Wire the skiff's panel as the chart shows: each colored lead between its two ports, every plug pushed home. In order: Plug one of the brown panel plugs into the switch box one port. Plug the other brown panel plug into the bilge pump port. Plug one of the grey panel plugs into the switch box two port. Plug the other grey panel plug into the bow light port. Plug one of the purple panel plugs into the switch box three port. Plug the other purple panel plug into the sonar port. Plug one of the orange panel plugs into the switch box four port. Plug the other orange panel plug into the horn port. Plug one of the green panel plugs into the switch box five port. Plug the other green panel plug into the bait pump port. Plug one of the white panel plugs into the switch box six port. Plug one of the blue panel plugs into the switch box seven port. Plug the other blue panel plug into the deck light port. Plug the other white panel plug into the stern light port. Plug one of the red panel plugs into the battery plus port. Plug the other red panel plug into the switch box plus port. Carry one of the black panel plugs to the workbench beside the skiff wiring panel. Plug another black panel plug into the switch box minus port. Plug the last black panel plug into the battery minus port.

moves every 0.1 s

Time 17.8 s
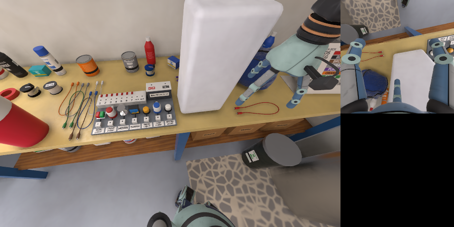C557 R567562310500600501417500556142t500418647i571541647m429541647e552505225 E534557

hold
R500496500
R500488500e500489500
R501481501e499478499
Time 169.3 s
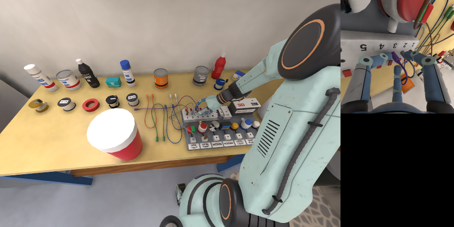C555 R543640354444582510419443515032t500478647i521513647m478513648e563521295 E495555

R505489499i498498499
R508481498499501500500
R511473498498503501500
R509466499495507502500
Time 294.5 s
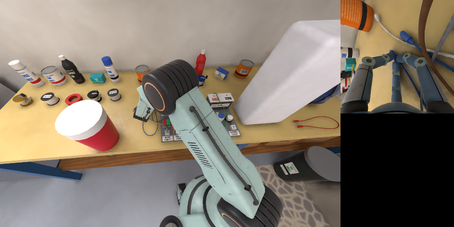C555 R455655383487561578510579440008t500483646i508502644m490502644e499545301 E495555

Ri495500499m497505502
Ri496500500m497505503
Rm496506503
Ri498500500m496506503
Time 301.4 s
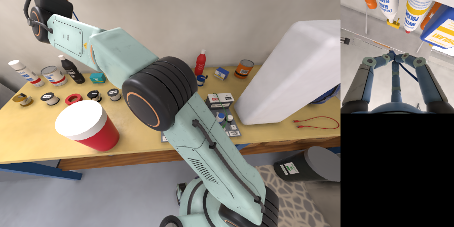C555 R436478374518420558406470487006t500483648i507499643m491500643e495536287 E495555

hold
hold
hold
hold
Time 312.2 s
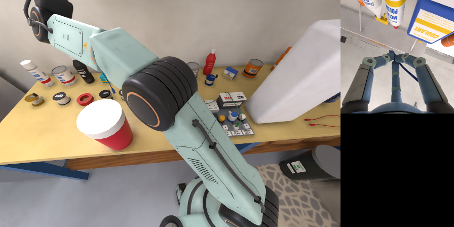C555 R436478374518420558406470487006t500483648i507499643m491500643e495536287 E495555

R500505501498500498500
R500511502496500496500
R501519504494499492500
R501527506491497489500
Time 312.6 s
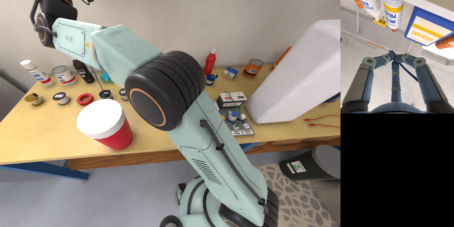C555 R436483375512423562404476488006t500483648i507499643m491500643e499532285 E495555

R502537509486495485500
R502546510482494483500
R501555512479493481500
R500559513478491481500
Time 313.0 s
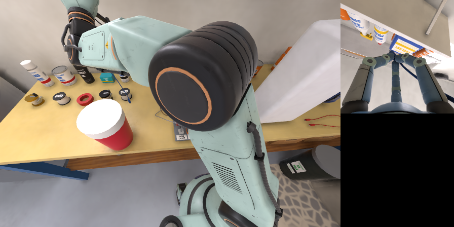C555 R435503380488440579402496483006t500483648i507499643m491500643e510521279 E495555

R500561514477491483500
R501562515476491485500
R501561515477492487500
R504560513477492489500
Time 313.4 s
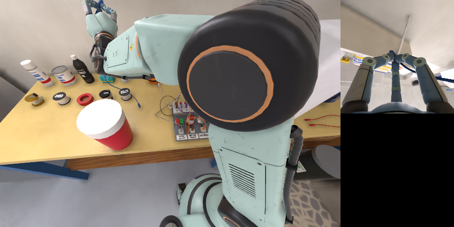C555 R435531387467474591406510468006t500483648i507499643m491500643e518517277 E495555

R511556510477493490500
R519550507478494491500
R530543503479496493500
R540537499479497494500
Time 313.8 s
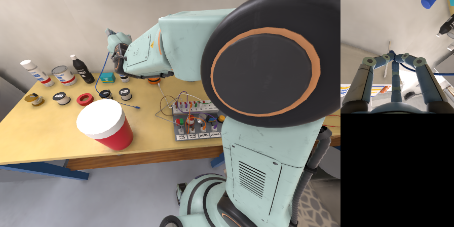C555 R443555390457509590410510457006t500483648i507499643m491500643e525514276 E495555

R549530495479498494500
R556525492480500495500
R560523491481501496500
R562524491481501496500
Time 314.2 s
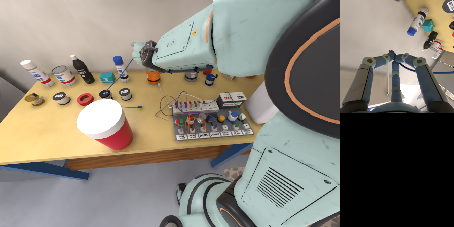C555 R466567386458537583411502454006t500483648i507499643m491500643e537508269 E495555

R563524491481502497500
R563524491481502498500
R563526492481503499500
R564527492480505500500
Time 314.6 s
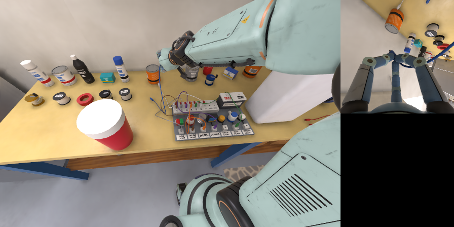C555 R493578382461560570410492457005t500483647i507499643m491500643e545506263 E495555

R564525492480506502500
R564525492480507503500
R563525492480508504500
R561526492479508506500
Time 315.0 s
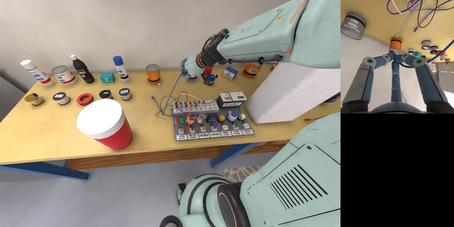C555 R520589377463576554408476470005t500483647i507499643m491500643e549506264 E495555

R560529493478508508500
R557532495478509509500
R552538495478508510500
R547543495479507510500
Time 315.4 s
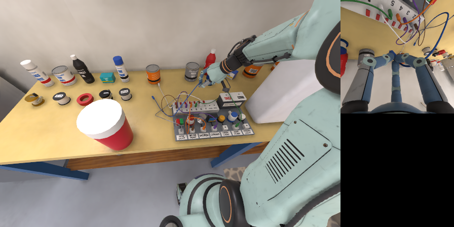C555 R544603373456584532411456492005t500483647i507499643m492500643e556510277 E495555

R537546497482506509500
R528546498484505508500
R519541499487503506500
R512534499491502504500
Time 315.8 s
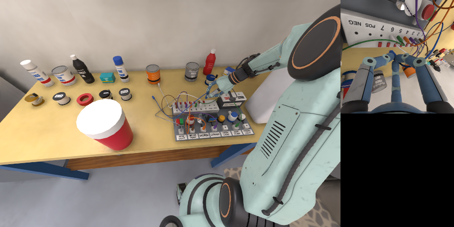C555 R557623371447583515417445510005t500483647i507499643m492500643e566521294 E495555

R506523499495501502500
R502515500497501501500
R500507500
hold
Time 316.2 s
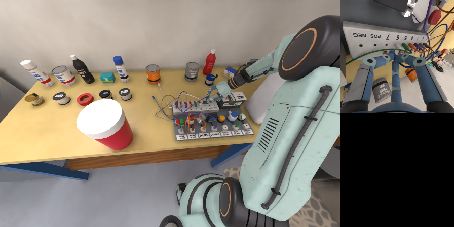C555 R558630371445583511419444515005t500483647i507499643m492500643e569525300 E495555

hold
hold
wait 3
Rt500501499i486497490m517495489
Ri485496490
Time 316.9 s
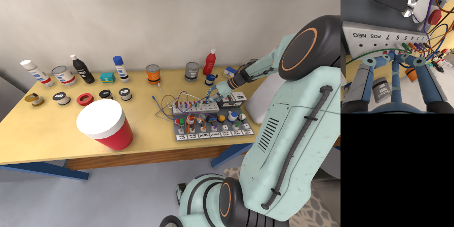C555 R558630371445583511418444515005t500483647i507498643m492499642e568525299 E495555

hold
Rt500503499i485498491
Rt500504498m516497490
Rt500506498
Rt500507498
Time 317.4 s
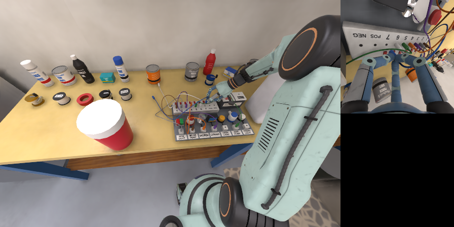C555 R558630371445583511418444515004t500485646i507498642m492499642e568525299 E495555

hold
hold
Rt500499500
Rt500498500
Rt500497500
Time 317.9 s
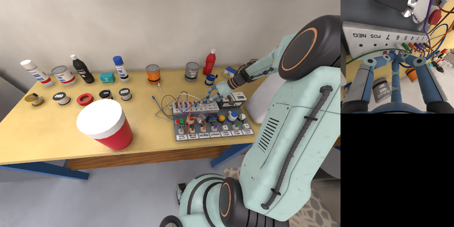C555 R558630371445583511418444515005t500484647i507498642m493499642e568525299 E495555

R500501500t500498499
R501505499499499500500t500500499
R503508498497499500500t500503498
R503510498497500500500
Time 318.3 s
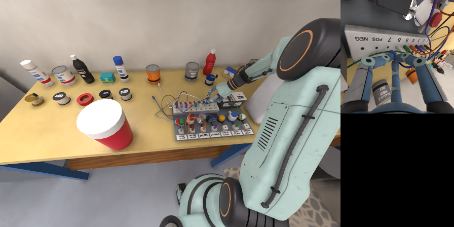C555 R559632370445583508418445515005t500484646i507498642m493499642e569526301 E495555

R502510498498500500500
R500507499
R499504501499500499500
R499503502
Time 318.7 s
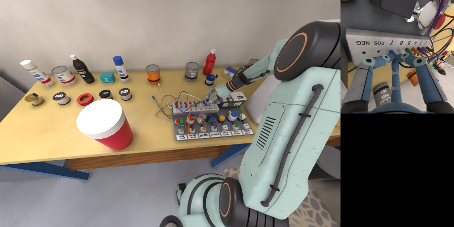C555 R559635370446584507418445516004t500484645i507498642m493499642e570528303 E495555

R499503502
R499503501
R499503500
R499505500
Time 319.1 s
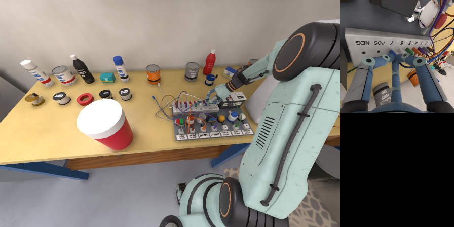C555 R559636371446584507418445516004t500485645i508498642m493499642e569528303 E495555

R500506500t500501502
R500506500t500501503
Rt500501504
R499506500
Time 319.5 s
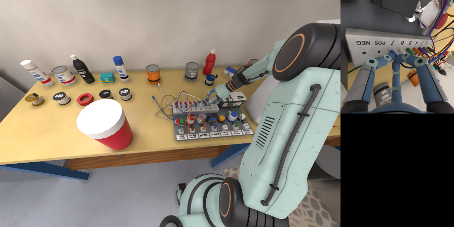C555 R559636371446584507418445516004t500485649i508500643m493501642e570528304 E495555

Rt500501500i484495490
Rt500500497m515493489
hold
hold
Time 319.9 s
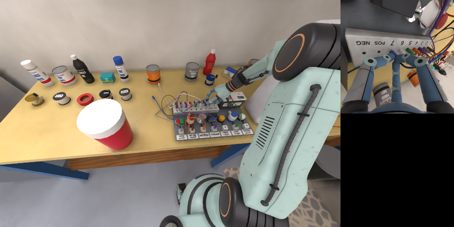C555 R559636371446584507418445516004t500485646i508500642m493501642e570528304 E495555

R499507500t500500499
R500508500
R500509500
R500510501
R500510501
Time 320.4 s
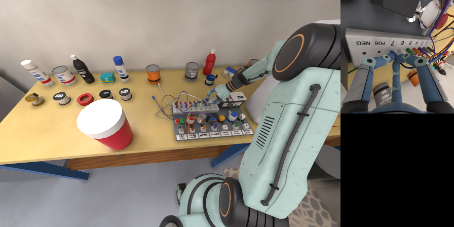C555 R559636371445584507418445516004t500485646i508501642m493502642e570529304 E495555

hold
hold
R500509500
R501509500
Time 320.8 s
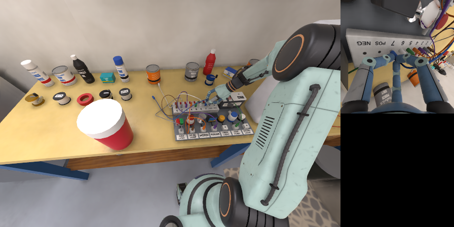C555 R560636371445583507418445516004t500485646i508501642m493502642e570529304 E495555

R501508501
R501508501
hold
hold
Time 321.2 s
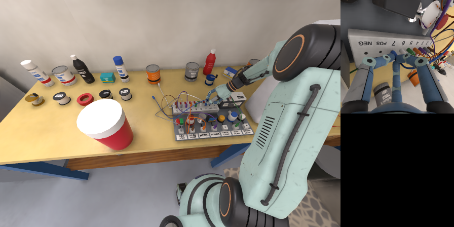C555 R560636371445583507418445516004t500485646i508501642m492502642e570529304 E495555

hold
R498506501
R497505500
R497503500
